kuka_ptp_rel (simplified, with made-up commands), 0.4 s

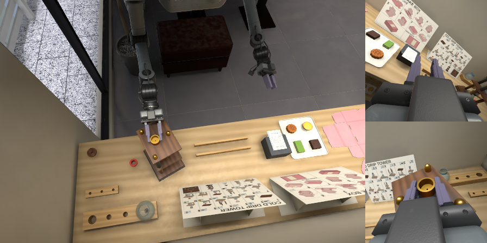R joints -9 5 -4 110 3 -28 4, 579 -249 338, 96 0 -30, 0 -100 0, 39. L joints -47 14 11 110 1 18 45, 341 382 251, 99 2 -13, 7 -89 45, 26. Torso joints 617. Base. Camera 901 -183 1164, -42 7 -90, 15 99 0

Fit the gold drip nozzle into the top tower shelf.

R: PTP_REL {A1 -0.05, A2 -0.01, A3 -0.04, A4 -0.11, A5 0.08, A6 0.23, A7 -0.08}
R: GRIP(54.4)
